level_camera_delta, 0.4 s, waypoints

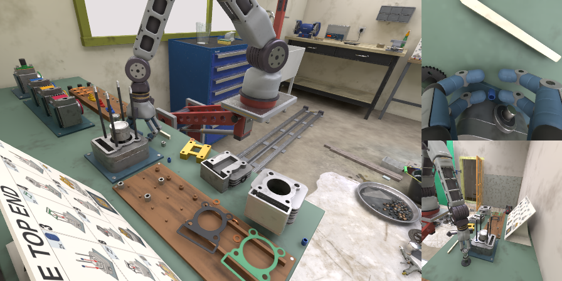R -221 436 680, -1 100 -8, 98 0 -19, 18, tips 18 -17 131, 18 17 130, -18 18 131, -18 -17 131. Camera 445, 4 53 85, 100 -7 0

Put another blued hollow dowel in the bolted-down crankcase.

R499503499496500501486t500507500i500492500m500492500r500508500
